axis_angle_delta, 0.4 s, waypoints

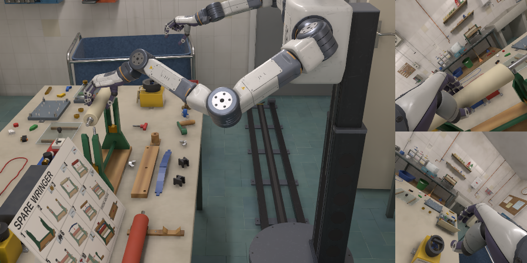R 575 -440 333, 49 -4 -87, 87 -8 49, 52, tips 15 13 124, 24 80 125, 7 80 125, -10 40 66, -22 39 59. L 769 172 279, 34 0 -94, -94 -1 -34, 40, tips 15 -17 125, 21 -72 126, 4 -72 126, -12 -73 122, -27 -69 109. Base. Camera 348 1574 882, 6 -89 -45, -100 -5 -2

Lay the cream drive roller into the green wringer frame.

right position: -0.1 0.0 0.1; thumb: 0.0 0.0 0.0; index: 0.0 0.1 0.0; middle: 0.0 0.0 0.0; ring: 0.0 0.0 0.0; little: 0.0 0.0 0.0
left position: 0.0 0.1 -9.7; rotation: -0.56 0.15 -0.82 2.4; gripper: 2.5; thumb: 0.0 -2.5 -0.6; index: 0.0 1.2 -0.3; middle: 0.1 0.8 -0.2; ring: 0.0 0.2 0.0; little: 0.0 0.1 0.0
base: 0.0 0.0 0.0
